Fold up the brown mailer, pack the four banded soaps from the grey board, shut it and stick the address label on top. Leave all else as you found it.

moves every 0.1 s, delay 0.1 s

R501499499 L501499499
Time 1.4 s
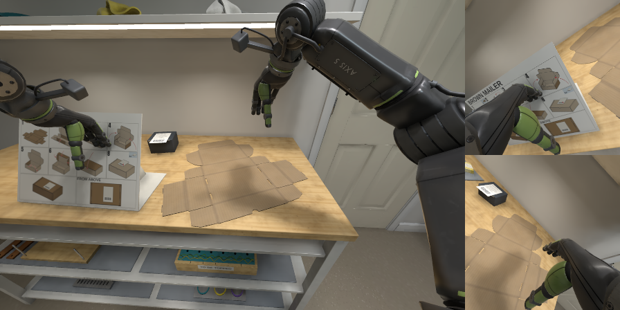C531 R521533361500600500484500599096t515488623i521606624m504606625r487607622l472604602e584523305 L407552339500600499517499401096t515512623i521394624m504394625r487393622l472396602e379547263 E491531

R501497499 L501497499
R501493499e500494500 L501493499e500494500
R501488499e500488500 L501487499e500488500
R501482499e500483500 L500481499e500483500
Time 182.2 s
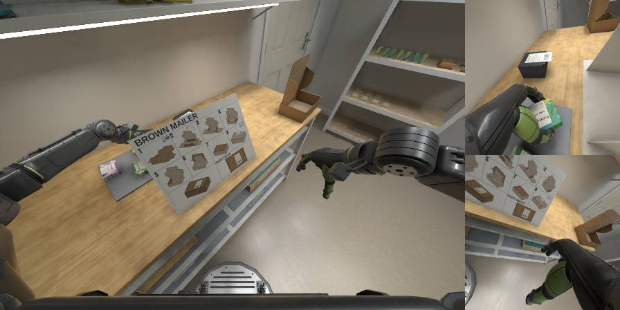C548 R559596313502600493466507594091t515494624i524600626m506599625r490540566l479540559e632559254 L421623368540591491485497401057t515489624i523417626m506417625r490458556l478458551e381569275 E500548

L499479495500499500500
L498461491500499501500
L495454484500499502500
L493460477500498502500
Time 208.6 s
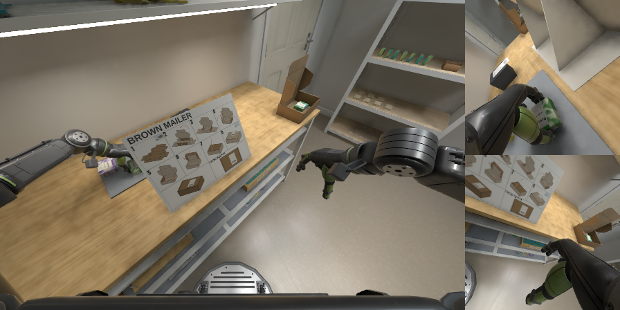C548 R559596313502600493466507594091t515494624i524600626m506599625r490540566l479540559e632559254 L397633353500600500420500439059t515491625i523418626m506417626r490460566l478461559e377567269 E500548

Lt501485499i499504499m500508498r500500497l501500497
Lt501479498i499507499m500510498
Lr500500497l501500497
L500497499t501479497i499511499m500512498r500500497l500500498
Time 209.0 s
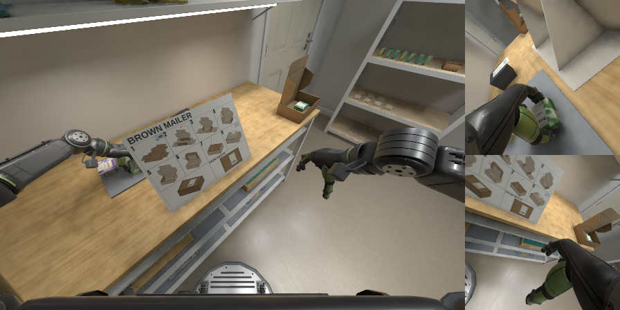C548 R559596313502600493466507594091t515494624i524600626m506599625r490540566l479540559e632559254 L397633353500600500420500439057t515490625i523418625m506418625r490460563l479461557e377567269 E500548

L501494499l500500498
L501489500r500500497l500500498
L500477500l500499498
L500469499
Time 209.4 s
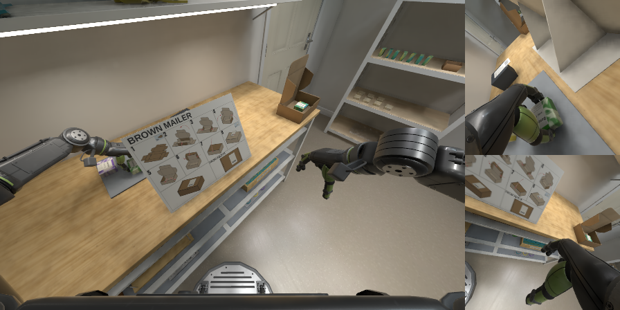C548 R559596313502600493466507594091t515494624i524600626m506599625r490540566l479540559e632559254 L397631353500600500420500439057t516490625i523418625m506418625r490460560l479461554e376566268 E500548

L501476498r500499498l500499498
hold
hold
Lr500499499l500499499
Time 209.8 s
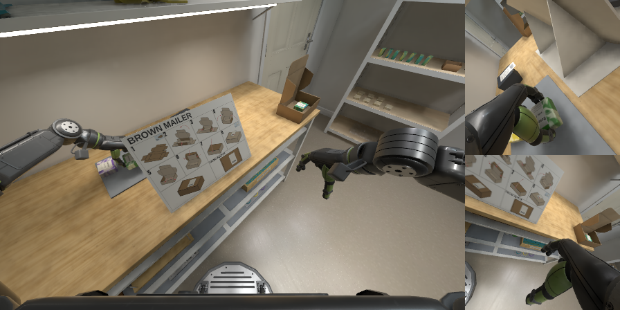C548 R559596313502600493466507594091t515494624i524600626m506599625r490540566l479540559e632559254 L397623353500600500420500439057t516490624i523418625m506418625r490460557l478459552e375563267 E500548

L501495499
L501478497500499500500
L501460493500496500500r499499499
L502454487499492499500
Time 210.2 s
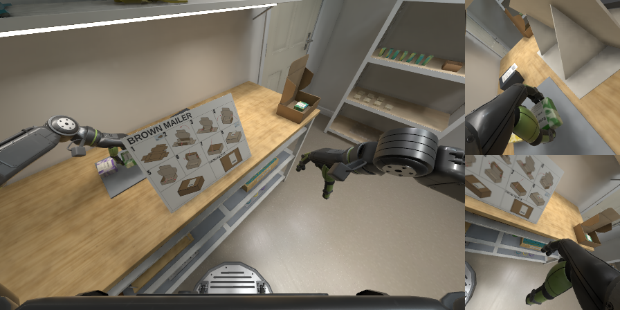C548 R559596313502600493466507594091t515494624i524600626m506599625r490540566l479540559e632559254 L397617352500600500421500438057t516490625i523418625m506418625r490459557l478458551e375562266 E500548

L503457481499489499500
L503461477499486498500
L503464474499483498500
L504466471498482498500
